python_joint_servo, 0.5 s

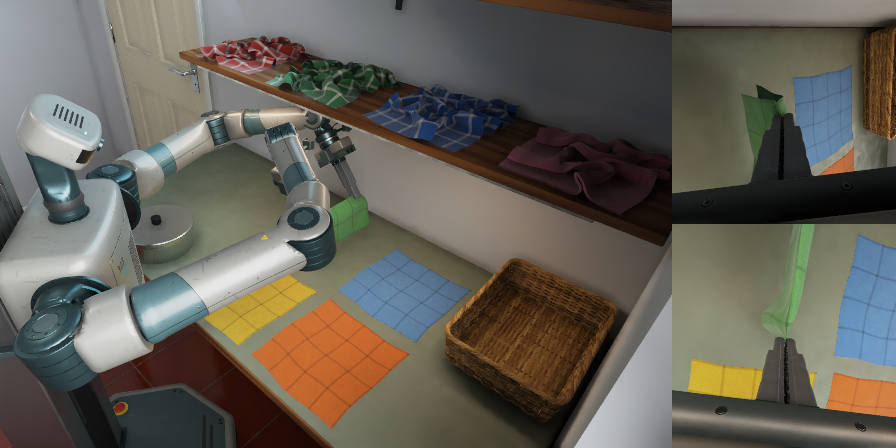R joints 101 -10 -83 84 -95 96 -121, 545 216 927, 25 3 -97, 57 -81 12, 2. L joints 86 60 -72 91 104 -68 64, 709 332 925, 37 -51 -78, 45 -64 63, 2. Torso joints 542. Base. Camera 365 -790 1647, 20 79 -58, 97 -22 4
right.servo_j([1.758, -0.183, -1.445, 1.466, -1.652, 1.670, -2.119])
right.gripper.move(0.002)
left.servo_j([1.494, 1.051, -1.257, 1.587, 1.808, -1.194, 1.121])
left.gripper.move(0.002)
torso.move(0.542)
base.move(0.000, 0.000, 0.000)

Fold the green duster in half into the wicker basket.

right.servo_j([1.774, -0.160, -1.445, 1.486, -1.664, 1.674, -2.125])
right.gripper.move(0.000)
left.servo_j([1.489, 1.057, -1.258, 1.595, 1.829, -1.118, 1.113])
left.gripper.move(0.000)
